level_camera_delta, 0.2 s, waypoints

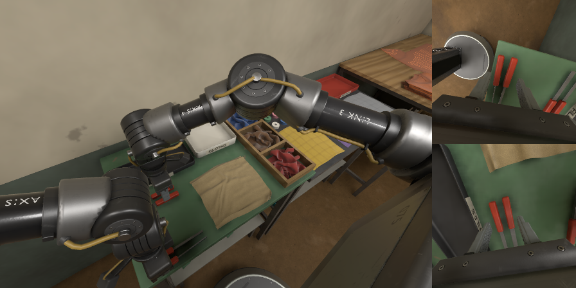R -146 563 311, 0 100 0, 55 0 -84, 53. L -117 558 116, 0 100 0, -57 0 82, 53. Base. Camera 615, 3 74 67, 100 -5 0

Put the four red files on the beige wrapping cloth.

R500515500500500500500 L505520505500500500500 B500500500
